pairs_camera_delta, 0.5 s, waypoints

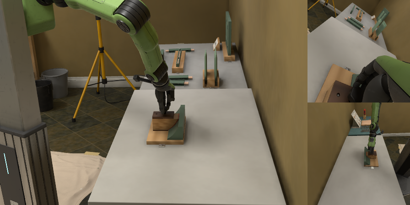R 41 23 1743, 6 93 37, 32 -37 87, 27, tips 14 25 125, 24 68 126, 6 68 125, -10 41 62. Base. Camera 771, -5 -93 -37

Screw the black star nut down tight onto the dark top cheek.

position x=+2 y=+0 z=+0 rotation rx=+3.6 ry=+50.1 rz=+20.1 grip=-15 thumb thumb_x=+3 thumb_y=+15 thumb_z=-4 index index_x=-1 index_y=-6 index_z=-2 middle middle_x=-1 middle_y=-5 middle_z=-2 ring ring_x=+0 ring_y=+1 ring_z=-4 | base forward=+0 left=+0 turn_left=+0.0
